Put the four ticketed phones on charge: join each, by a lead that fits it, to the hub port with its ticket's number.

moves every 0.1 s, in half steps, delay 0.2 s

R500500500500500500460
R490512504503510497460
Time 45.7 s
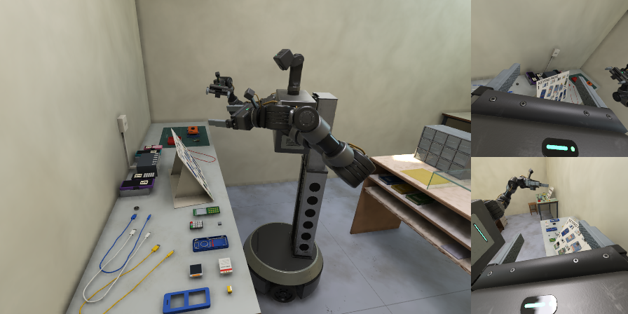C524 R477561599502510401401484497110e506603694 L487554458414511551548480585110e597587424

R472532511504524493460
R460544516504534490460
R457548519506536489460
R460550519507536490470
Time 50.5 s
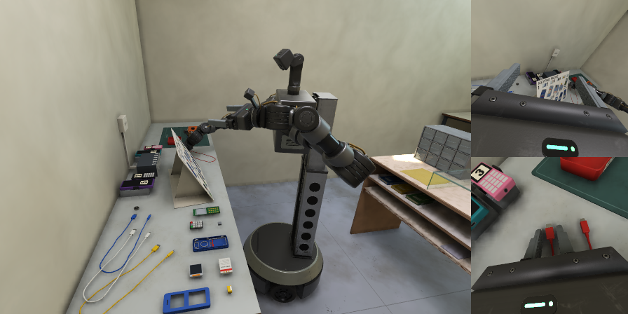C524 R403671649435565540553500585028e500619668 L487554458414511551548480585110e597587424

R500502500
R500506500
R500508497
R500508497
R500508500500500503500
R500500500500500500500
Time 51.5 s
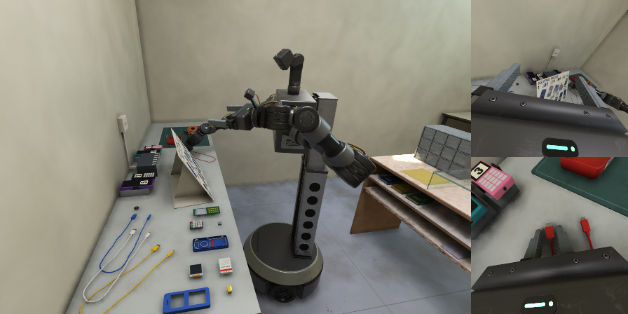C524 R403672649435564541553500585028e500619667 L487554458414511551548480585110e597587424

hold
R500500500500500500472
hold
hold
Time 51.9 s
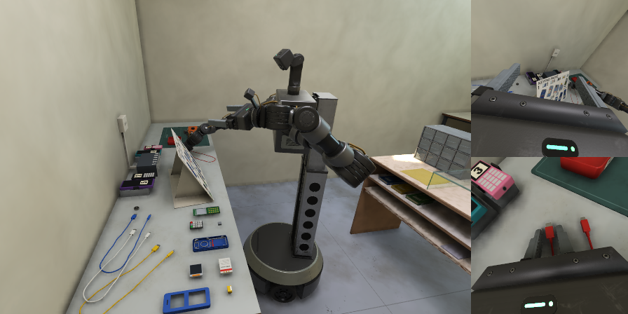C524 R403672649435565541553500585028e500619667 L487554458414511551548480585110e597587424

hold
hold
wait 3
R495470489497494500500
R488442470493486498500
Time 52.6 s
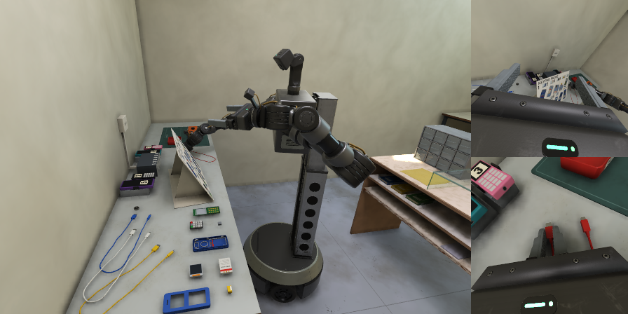C524 R403672649435565541553500585015e500619668 L487554458414511551548480585110e597587424

R480432447487476498500
R474440430484470498500
R472452427487466501500
R474470433491464506500
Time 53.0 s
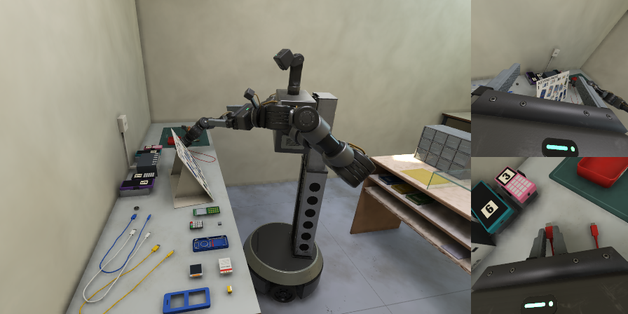C524 R400661641431567528542505591015e499617668 L487554458414511551548480585110e597587424

R479484437494462508500
R484494437494462508500
R488508433498462507500
R491516428506462506500
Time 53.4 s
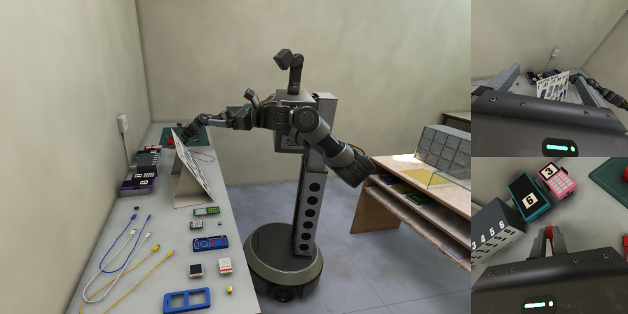C524 R395655626425566505516511598015e497613667 L487554458414511551548480585110e597587424

R490522423511466503500
R487524423516472502500
R480520444514480500500
R477514467510488502500
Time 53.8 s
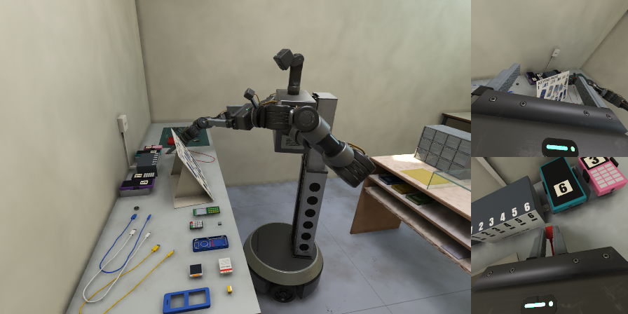C524 R393659610424564488490507599015e495612663 L487554458414511551548480585110e597587424

R482506487
hold
R500500503500500500500
hold
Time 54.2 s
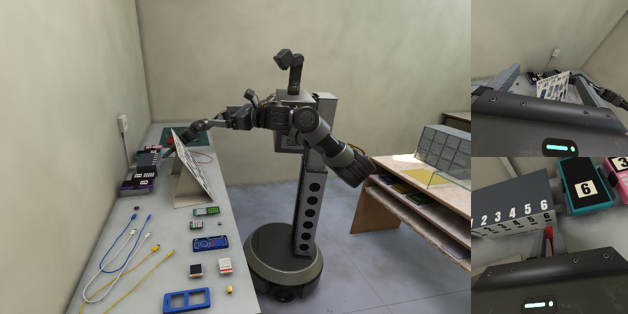C524 R388662604424564486482500598015e493609652 L487554458414511551548480585110e597587424

hold
hold
R500500500501500499500
R497500500
R493500498501500499500
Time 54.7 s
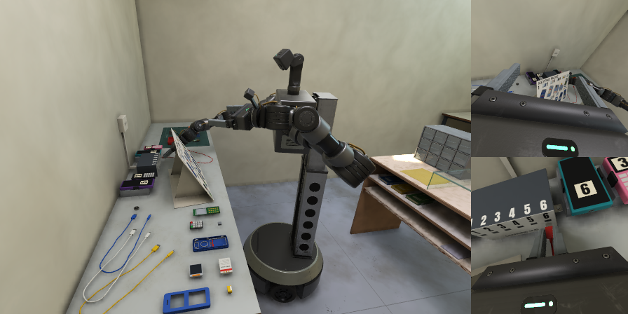C524 R389662604425564486482500598015e493609652 L487554458414511551548480585110e597587424

R492500497
R490500498
R492498500
R490498498
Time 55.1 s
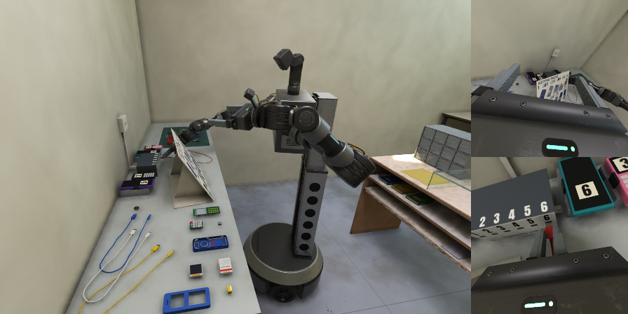C524 R387662604425565487482499598015e492608649 L487554458414511551548480585110e597587424

R487498498
R486498497
R483498497
R480498497
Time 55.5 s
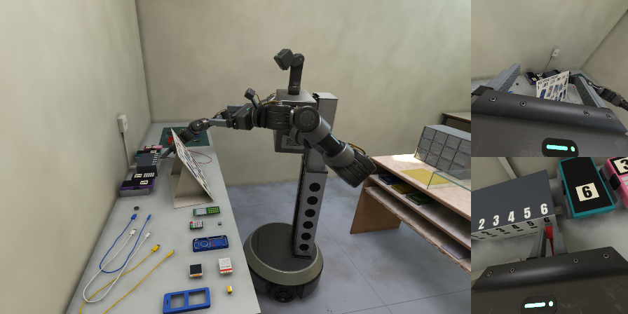C524 R386662603426566487482499598015e491607646 L487554458414510551548480585110e597587424

R477500497
R475500497
R477500497
R496502499499500501500
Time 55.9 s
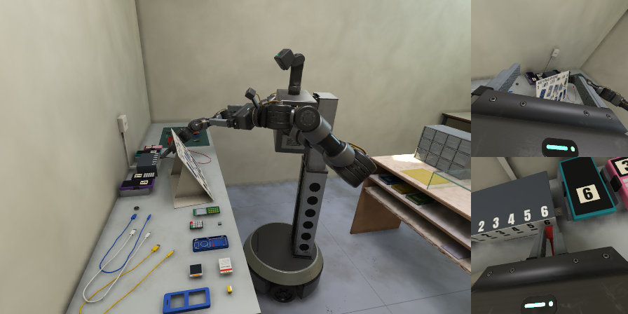C524 R385662603426566487481499598015e491606642 L488554459414510551548480585110e597587424

hold
R496502499
hold
hold
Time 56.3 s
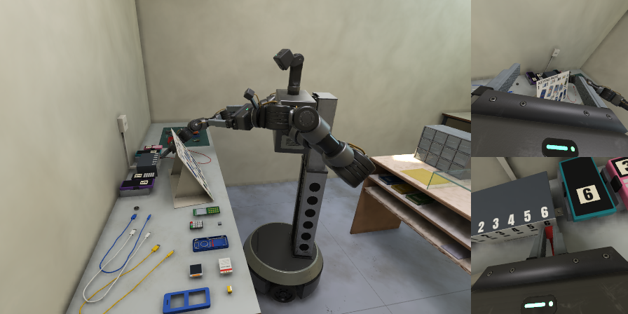C524 R385662603427566486481499598015e491605643 L487554458414511551548480585110e597587424

hold
R500500500499500504500
R504500501
R507498502
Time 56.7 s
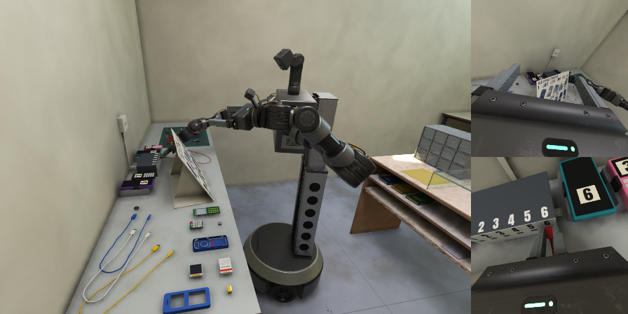C524 R385662603426566486481499598015e491606644 L487554458414511551548480585110e597587424

L501498501
R507498502
hold
hold
R503498500
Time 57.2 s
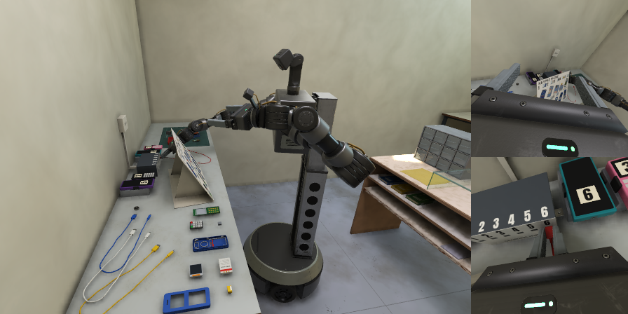C524 R385662603425565486481500598015e491607646 L486554458414511551548480585110e597587424

R500498500501500499510
R500498500501500499509
R499498499500500500500 L503500500
hold
hold
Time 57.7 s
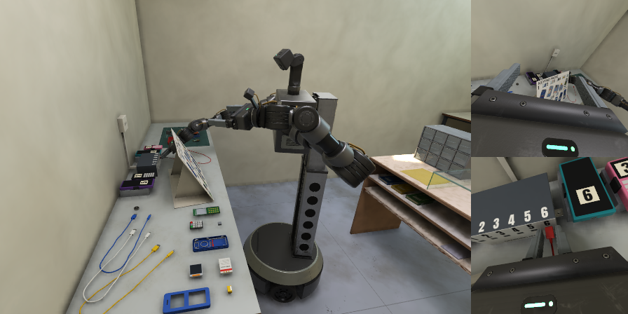C524 R385662603425565486481499598025e491606645 L487554458414511551548480585110e597587424

hold
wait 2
R508472511500508503500
R516448529500516506516
R529452559500526508500
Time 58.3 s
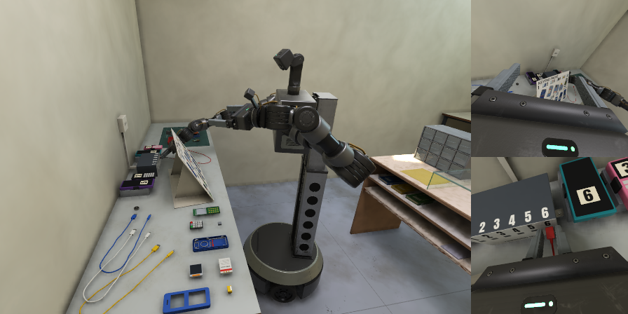C524 R385662603425565486481499598024e491606645 L487554458414511551548480585110e597587424

R541478583501532510500 L501498501
R552500594503536509500
R556512596501538504500
R561520592500540500500
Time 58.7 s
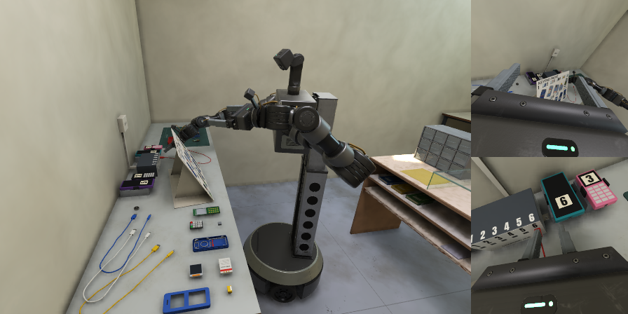C524 R391654614420560500499498600040e494608660 L487554458414510551548480585110e597587424

R563522586499538499500
R566522583499538499500
R565522579497540497500
R562522573497540494500
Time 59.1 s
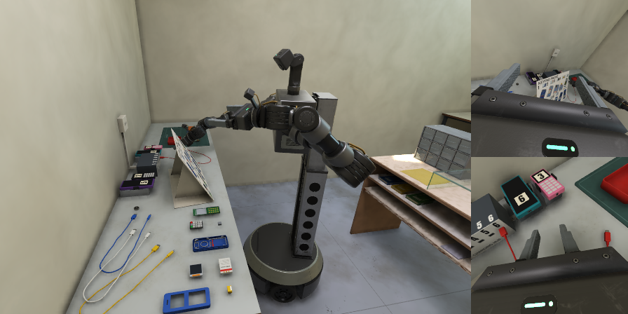C524 R405657636423559524529499596040e502618675 L487554458414511551548480585110e597587424

R558524566496540493500
R547530560496538493500
R534536550497534494500
R518524530499520499500
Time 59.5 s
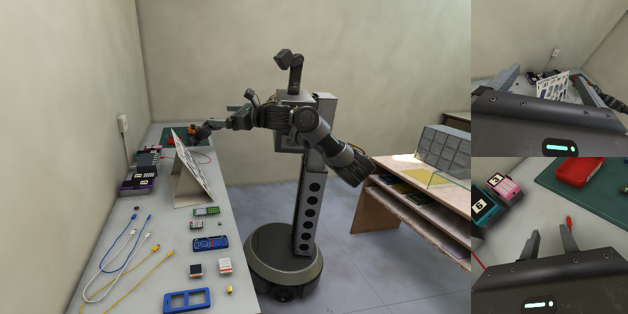C524 R416661649433562541552500585040e508626677 L487554458414511551548480585110e597587424

R507510510
hold
hold
R483506514499492499484
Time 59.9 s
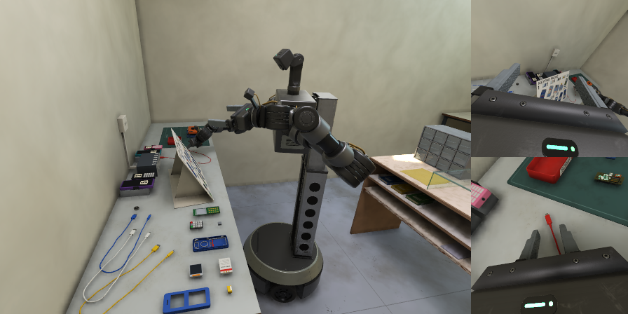C524 R421666656441564550565500576040e511630677 L487554458414511551548480585110e597587424

R466510528499484499500
R460512533500482500500e495470532
R465516530500484500500
R480522519500488500500
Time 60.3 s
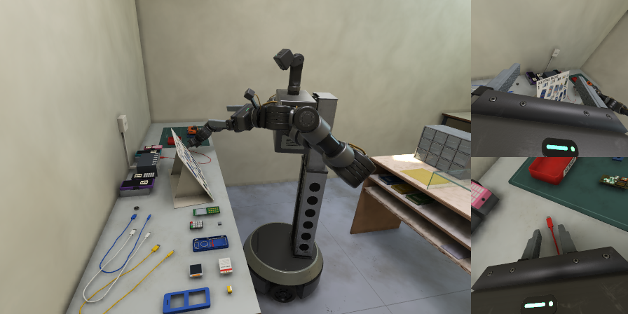C524 R417667659439565546560500580027e510627679 L487554458414511551548480585110e597587424

R491522508
R499520501
R499510501
R500504500
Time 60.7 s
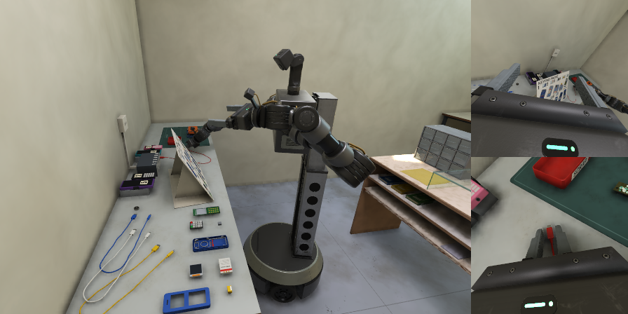C524 R412671663435564541553500584024e509624683 L487554458414511551548480585110e597587424

hold
R500502500500500500476
hold
hold
hold
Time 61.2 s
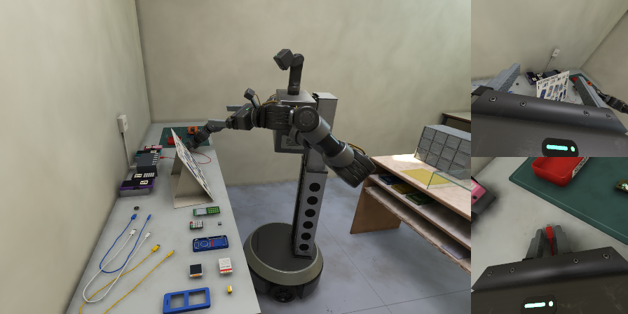C524 R412672663435564541553500584024e509624683 L487554458414511551548480585110e597587424

hold
hold
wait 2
R492476491500490500500
R481454480500482503500
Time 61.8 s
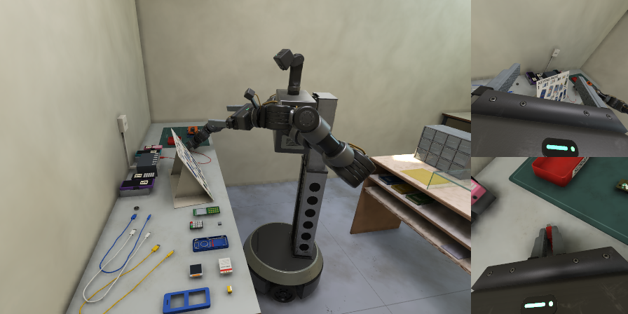C524 R412672663435564541553500584011e509624683 L487554458414511551548480585110e597587424

R468450467499474504500
R460460450497468506500
R456468434496466504500
R453470423496464501500
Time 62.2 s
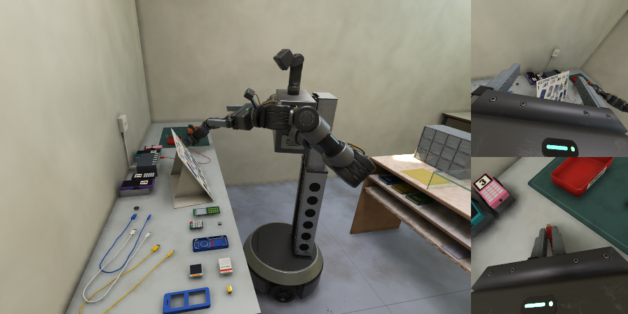C524 R406663656427563528537502593011e507619684 L487554458414511551548480585110e597587424

R456476423500464500500
R462484426503466500500
R464494431503466500500
R467502440503466500500
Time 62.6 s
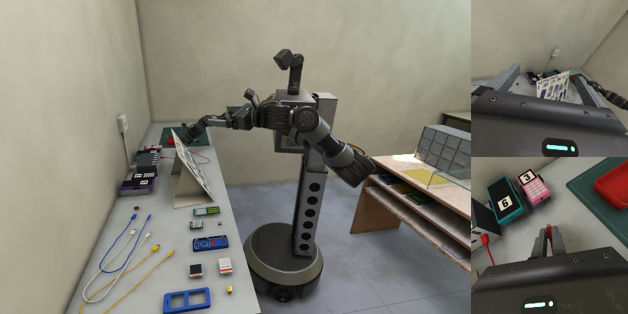C524 R397658640422563508512502599011e501613678 L487554458414511551548480585110e597587424

R463510447503466500500
R460514455503468497500
R462516467501476496500
R468512481500486497500
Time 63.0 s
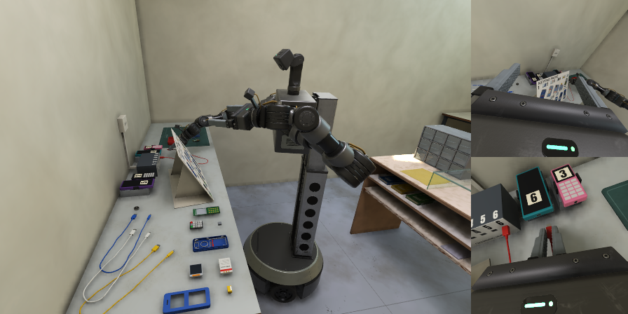C524 R390660629423563493490500600011e497610672 L487554458414511551548480585110e597587424

R482508493
hold
hold
hold
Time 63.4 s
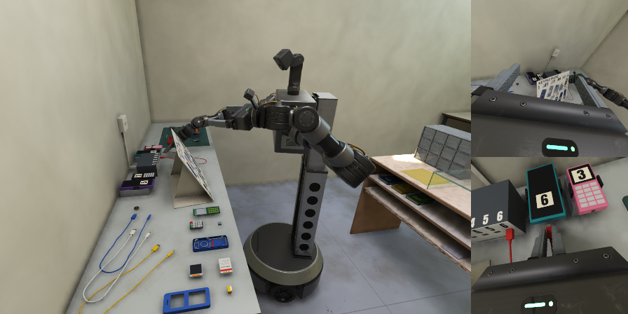C524 R384662625425564486481500598011e493607662 L487554458414511551548480585110e597587424

hold
hold
R499500499
R496498499
R493498498
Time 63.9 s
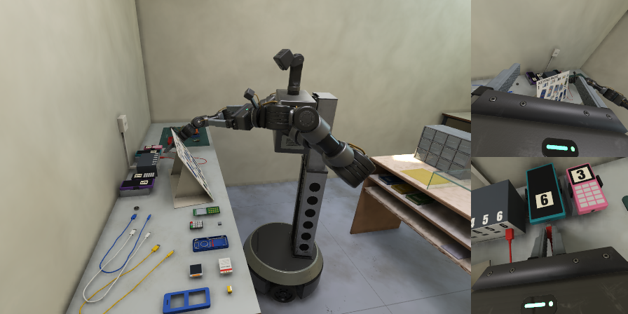C524 R384662625425564486482500598011e493607662 L487554458414511551548480585110e597587424

R492500500
R490500498
R489500497
R489500497
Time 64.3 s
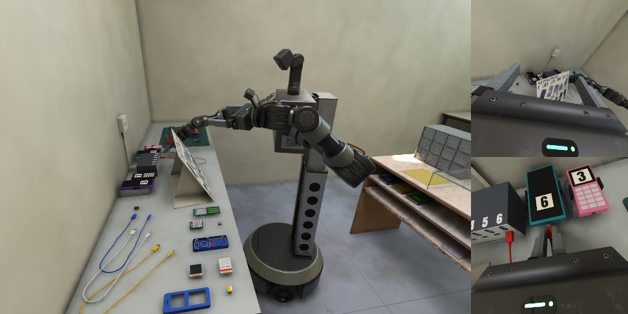C524 R383662625425564486482500598011e493607660 L487554458414511551548480585110e597587424

R487500498
R483500497
R480500497
R477500497
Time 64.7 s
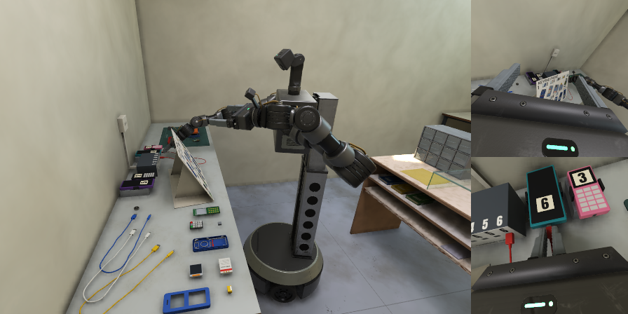C524 R382662625425565486482500598011e492605656 L488554458414510551548480585110e597587424

R476500495
R497504500500500500500
R497502500500500503500
R496502499
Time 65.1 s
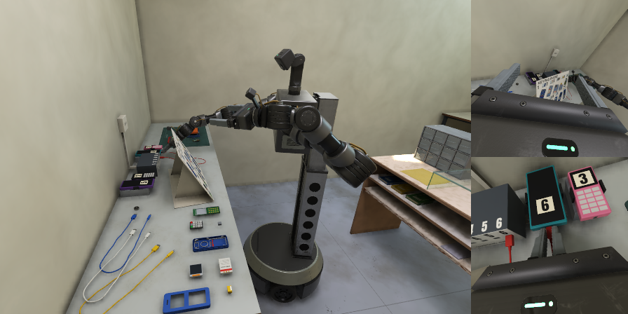C524 R381662625426566486481500598011e491603651 L488554458414510551548480585110e597587424

R496502499499500501500
hold
hold
R500500500499500504500 L496500501
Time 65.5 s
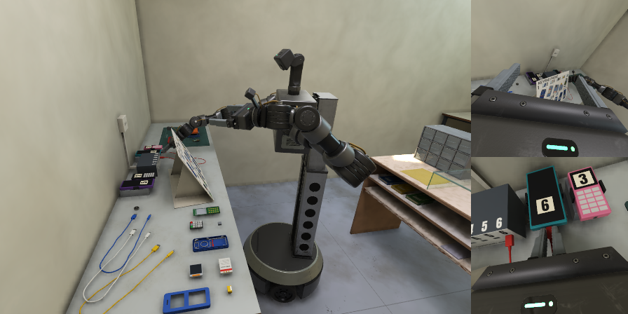C524 R381662625426565486481500598011e491604653 L488554458414510551548480585110e597587424

R504500501
R507498502
R510498502 L503500500
R510498502
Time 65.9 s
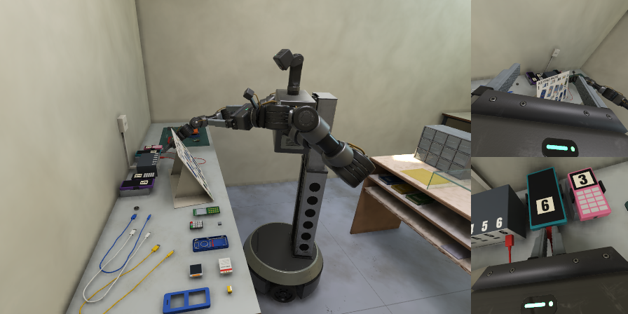C524 R381662625424564486481500598011e492606656 L486554458414511551548480585110e597587424

R510498502500500497500
hold
hold
R504498501 L504498501
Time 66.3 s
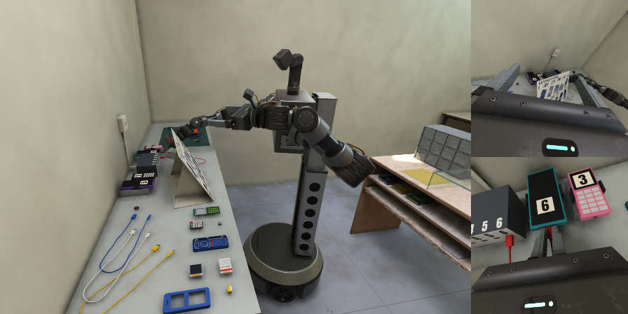C524 R381662625424564486481500598011e492606657 L486554458414511551548480585110e597587424

R500498500501500499510
R499498501501500499509
R499498501
R499500499 L501500499
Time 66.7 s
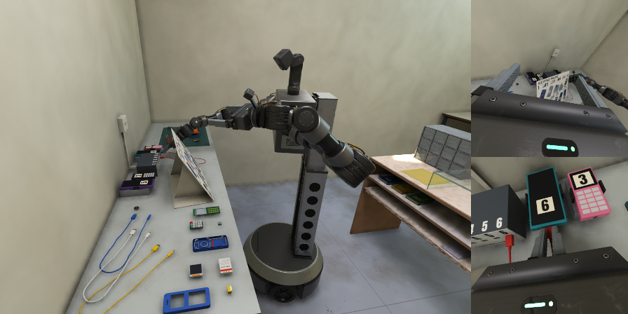C524 R381662625425564486481500598021e492605655 L487554458414511551548480585110e597587424

hold
hold
hold
R517480500494510494500
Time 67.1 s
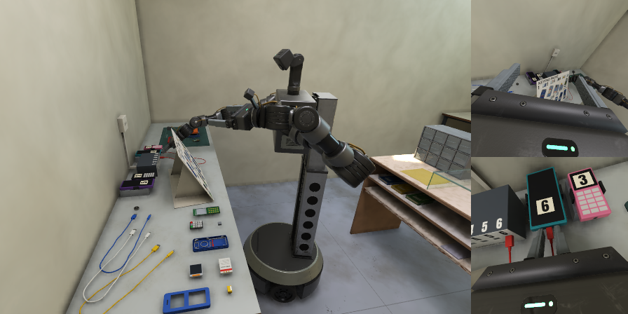C524 R380662625425565486481500598020e491605655 L487554458414511551548480585110e597587424

R535460505489522488520
R551456509485528484500
R559466510485528481500
R562474510486528480500
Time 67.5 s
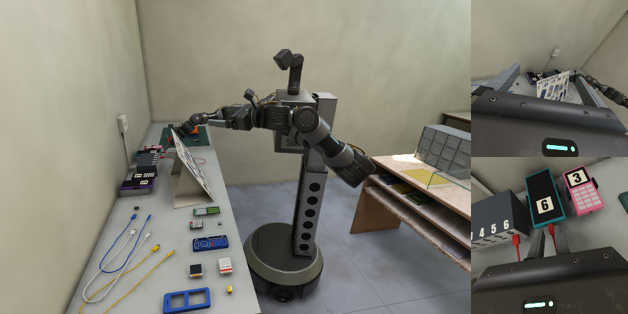C524 R385657625427568490492506599020e492604660 L487554458414511551548480585110e597587424

R563478511488530479500
R565482515488530479500
R565484518489530480500
R565488521490532481500
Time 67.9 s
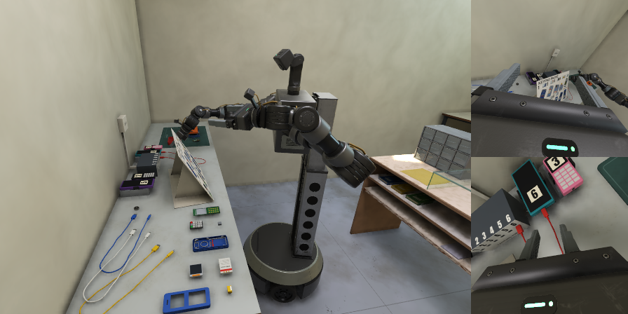C524 R398651627436577497514515598040e494604667 L487554458414511551548480585110e597587424

R562490521490532481500
R555492517490528484500e494482500
R546492514490526487500e490442518
R546492516492526486500e490412532
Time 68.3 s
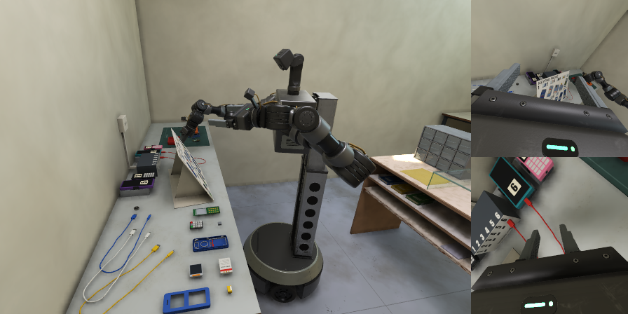C524 R412648631446584504537520591040e494605668 L487554458414511551548480585110e597587424

R553492524490530484500e492404532
R556492526488534484500e501420535
R553492526485534487500e505434531
R550492526483534488500e509446533
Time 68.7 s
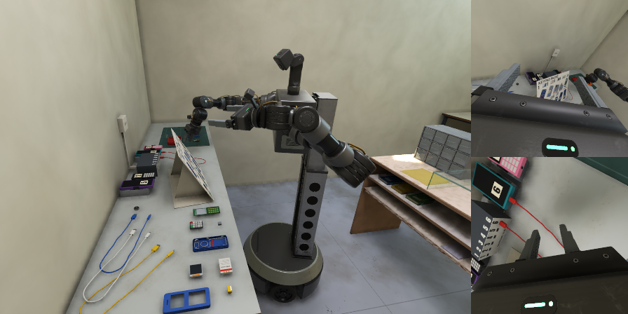C524 R422646635455589508556522580040e492590673 L487554458414511551548480585110e597587424

R550492526483532488500e512460533
R548490524483532491500e515468536
R545486523483534494500e518474539 Le503496500
R541486525483534497500e519478537
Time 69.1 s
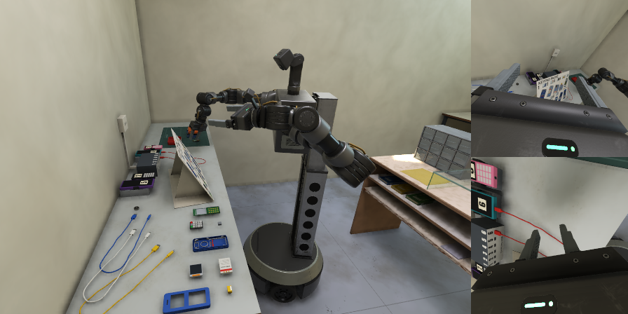C524 R432645640464593507576525561040e494578681 L487554458414511551548480585110e597587424

R538486525483534497500e523480541
R534482523483532500500e523472539 Le496502499
R531484523483532500500e525472537
R528484523483534500500e525472534
